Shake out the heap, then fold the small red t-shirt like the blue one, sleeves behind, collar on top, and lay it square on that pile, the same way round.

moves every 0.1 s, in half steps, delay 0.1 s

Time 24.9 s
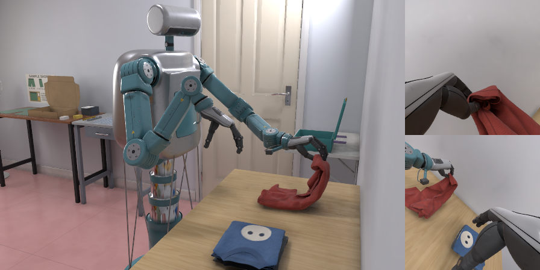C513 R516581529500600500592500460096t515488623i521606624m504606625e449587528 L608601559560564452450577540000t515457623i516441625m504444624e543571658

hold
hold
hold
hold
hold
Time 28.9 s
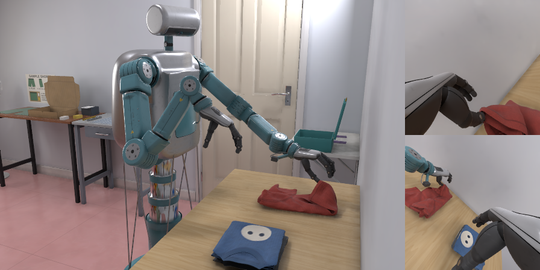C513 R516581529500600500592500460096t515488623i521606624m504606625e449587528 L613619560546581464437559550042t515482624i521424626m504424625e541568647

hold
hold
Lt500502500i500499500m500498500
Lt500504500i500497500m500497500
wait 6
L497480508499500502500t501501500i500498500m500498500
L491462514501500503500t501502500
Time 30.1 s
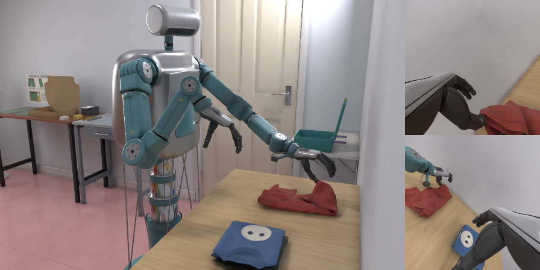C513 R516581529500600500592500460096t515488623i521606624m504606625e449587528 L613619560546581463437559550050t514486624i521421626m504421625e542568649

L486452523502500505500t500503500i500497500m500497500e540486562
L483450526504500506500t500502500
L479454531504500506500t500504500i500497500m500497500
L474458538504502506500t500503500
L473464548504500506500m500498500
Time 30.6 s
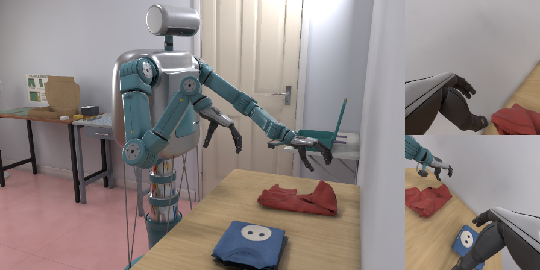C513 R516581529500600500592500460096t515488623i521606624m504606625e449587528 L609607566543584466434555552057t515489624i522417626m504417625e551564666

L471468553504498506500
L468472563504498506500e516482571
L465474571504498506500
L464476579506496508500
L461480582506496508500
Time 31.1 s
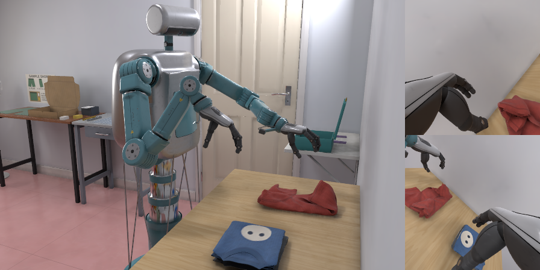C513 R516581529500600500592500460096t515488623i521606624m504606625e448587528 L600599583539587470431549553060t515491624i522416626m504416625e554560685

L461482584506496508500
L458486585506498508500e494478580
L457492582506498508500e491478575
L454496577506498508500e487480569
L454500571506496508500e482482564
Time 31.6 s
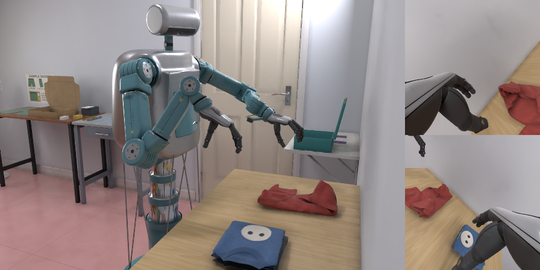C513 R516581529500600500592500460096t515488623i521606624m504606625e449587528 L589595605534591475426542553060t515491624i522416626m504416625e552556705

L455500569506496508500
L456502567506498508500
L456502565506498508500
L456504559506498508500
L458504555506498508500
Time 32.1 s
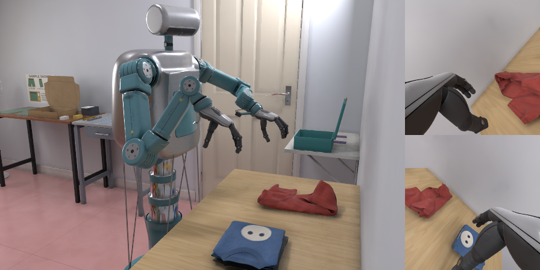C513 R516581529500600500592500460096t515488623i521606624m504606625e448587528 L576595623528594480422534553060t515491624i522416626m504416625e545551720

L461506552506498508500
L465506547506498506500
L467508541504500506500
L471508535504500506500
L483506519
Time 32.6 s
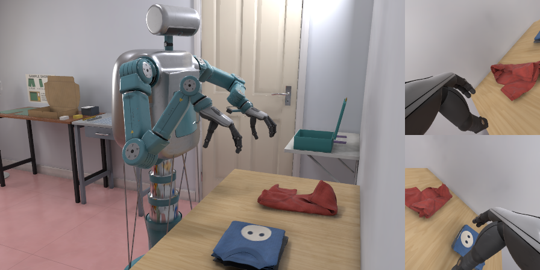C513 R516581529500600500592500460096t515488623i521606624m504606625e448587528 L566597635522596485420527554060t515491624i522416626m504416625e539547729

L496502507
hold
L500500500
hold
L501502492500498500500t500499500
L501506479e519512477
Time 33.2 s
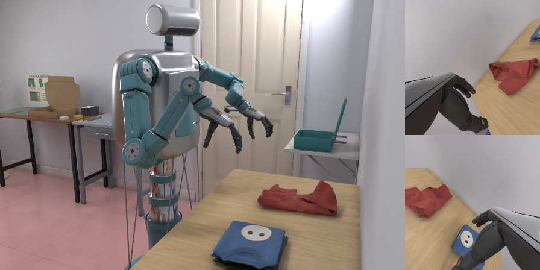C513 R516581529500600500592500460096t515488623i521606624m504606625e448587528 L565598637521597486420525554060t515491624i522416626m504416625e539547729

L501510466501496503500t500497500i499502500m500501500
L501514460501496503500t500493500i499504500m500503500
L500516456501496503500t500498500i500501500m500501500
L501520454501494503500t501492499i500505499m500504499
L500522449501494503500t500501500i500501500m500502500
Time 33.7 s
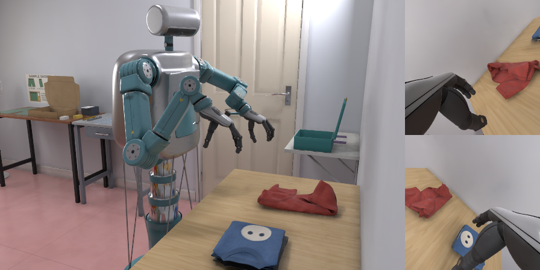C513 R516581529500600500592500460096t515488623i521606624m504606625e449587528 L565601627520597487417523551053t515486624i521419626m504418625e545554718

L501524448501494503500
L502528446503494503500t500502500m500501500
L502530446502494505500m500501500
L500534445502494505500t500498500i500502500
L502534446501494503500t500492500i500506500m500502500e505526436
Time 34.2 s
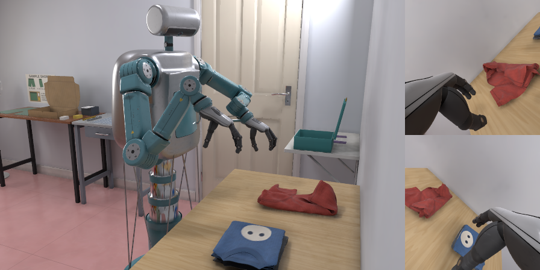C513 R516581529500600500592500460096t515488623i521606624m504606625e449587528 L565608614517598490414519547051t515486624i521420626m504420625e548564701

L502538446501494503500t500499500i500501500m500501500e502522437
L501538448501492503500t500492499i500505499m500504499
L500540449502492505500t500501500i500501500m500502500
L500540451502494505500t500498500i500503500m500501500
L502540452501494504500t500495499i500505499m500501500
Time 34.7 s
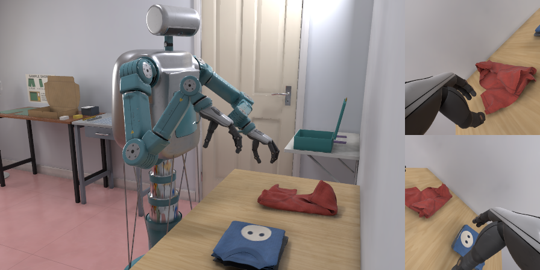C513 R516581529500600500592500460096t515488623i521606624m504606625e449587528 L566618600514599494410515541041t515480624i521425625m504423625e548570685

L502542452501492503500t500501500i501500500m500502500
L501544454501492503500i500499500
L501544454501492504500
L501544460501492504500e486510449
L500544468501494504500
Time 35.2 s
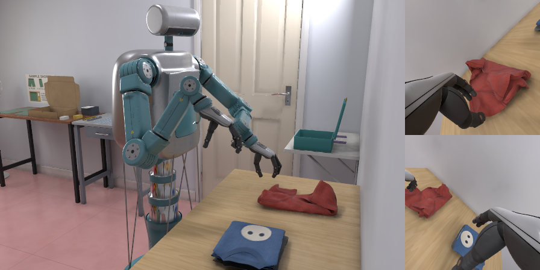C513 R516581529500600500592500460096t515488623i521606624m504606625e449587528 L566630588510599496407511535040t515481624i521426625m504425625e543575670

L501542479501494503500
L499542489501496503500
L501538496
L501536498
L500526500
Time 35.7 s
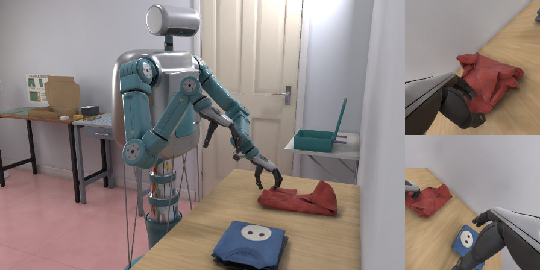C513 R516581529500600500592500460096t515488623i521606624m504606625e449587528 L566641584508600497406509532041t515481624i521426625m504425625e540578665

L500512500
L500502500
hold
hold
L500502500
L500504500
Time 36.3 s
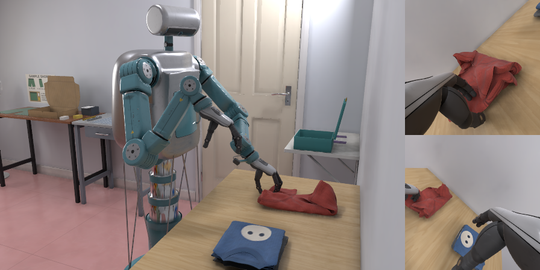C513 R516581529500600500592500460096t515488623i521606624m504606625e449587528 L566643584508600497406509532041t515481624i521426625m504425625e539578665

L500506500
L500506500
L500506500
L500506500
hold
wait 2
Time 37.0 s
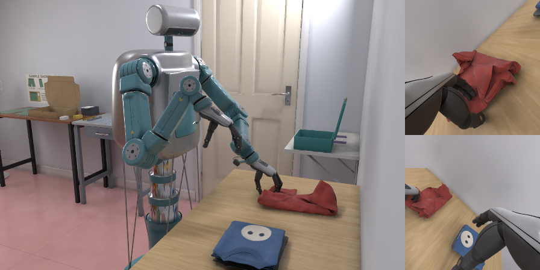C513 R516581529500600500592500460096t515488623i521606624m504606625e449587528 L566644584508600497406509532041t514481624i521426625m504425625e539578664

Lt501493500i500505500m500502500
Lt502482497i500511498m500505499
Lt503472493i500518496m500509498
Lt502476493i500515496m500509498
Lt499513503i500492502m500498501
L500502500t498516505i500491503m500497502
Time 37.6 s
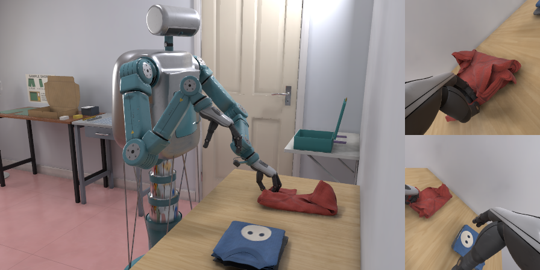C513 R516581529500600500592500460096t515488623i521606624m504606625e449587528 L566645584508600497406509532007t516459620i521441623m504434623e538579664

L500504500t499518505i500489503m500497502
L499508502t500505502i500498501m500499501
Lt500500501i500503500m500501500
Lt501492498i500509498m500504499
L499508502t502482495i500515496m500507498
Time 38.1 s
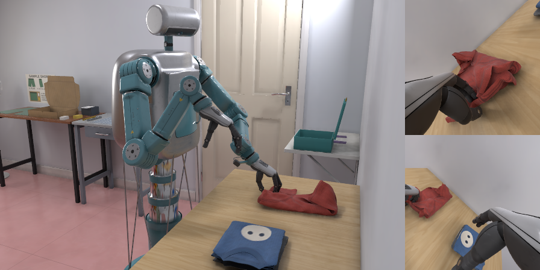C513 R516581529500600500592500460096t515488623i521606624m504606625e449587528 L566645584508600497406509532019t515467623i521435625m504431625e538579664

Lt503477491i499516494m500509497
L502502501t501486495i499510497m500506498
L499502502t501487495i499511497m500505499
L499504502
L500506500m500503500
